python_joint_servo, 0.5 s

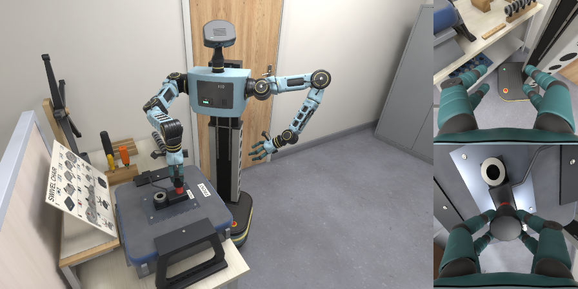R joints 78 4 -66 54 -114 101 20, 574 -30 986, 0 0 -100, -91 -42 0, 30, tips 19 -22 130, 19 24 130, -19 24 130, -19 -24 130. L joints 35 110 -100 134 145 -37 -44, 147 230 872, -5 -80 -60, -100 7 0, 59, tips 19 38 131, 19 -37 131, -19 -37 131, -19 37 131. Torso joints 723. Base. Camera 1299 367 1635, -81 -25 -52, -28 96 -2
right.servo_j([1.357, 0.062, -1.153, 0.937, -1.987, 1.754, 0.354])
right.gripper.move(0.030)
right.move_thumb(0.019, -0.022, 0.130)
right.move_index(0.019, 0.024, 0.130)
right.move_middle(-0.019, 0.024, 0.130)
right.move_ring(-0.019, -0.024, 0.130)
left.servo_j([0.608, 1.924, -1.748, 2.339, 2.524, -0.654, -0.772])
left.gripper.move(0.059)
left.move_thumb(0.019, 0.038, 0.131)
left.move_index(0.019, -0.037, 0.131)
left.move_middle(-0.019, -0.037, 0.131)
left.move_ring(-0.019, 0.037, 0.131)
torso.move(0.723)
base.move(0.000, 0.000, 0.000)

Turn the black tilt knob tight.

right.servo_j([1.350, 0.057, -1.134, 0.939, -2.003, 1.766, 0.629])
right.gripper.move(0.015)
right.move_thumb(0.018, 0.002, 0.119)
right.move_index(0.020, -0.016, 0.108)
right.move_middle(-0.018, -0.017, 0.108)
right.move_ring(-0.018, 0.016, 0.108)
left.servo_j([0.608, 1.924, -1.750, 2.339, 2.526, -0.654, -0.776])
left.gripper.move(0.060)
left.move_index(0.019, -0.038, 0.131)
left.move_middle(-0.019, -0.038, 0.131)
left.move_ring(-0.019, 0.038, 0.131)
base.move(0.000, 0.000, 0.001)
